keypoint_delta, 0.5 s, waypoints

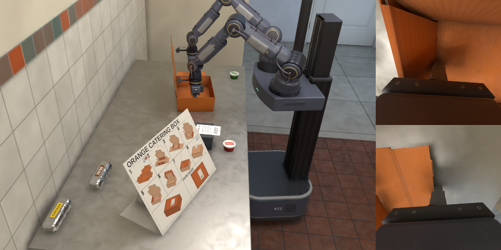R 40 1022 2169, 0 100 0, -5 0 100, 0. L 55 1031 1763, 1 98 -18, -5 18 98, 0. Base. Camera 1046, 1 55 83, 100 -2 0

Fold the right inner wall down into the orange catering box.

R501455472501500495500501504 L500506500500499501500500501 B500500500
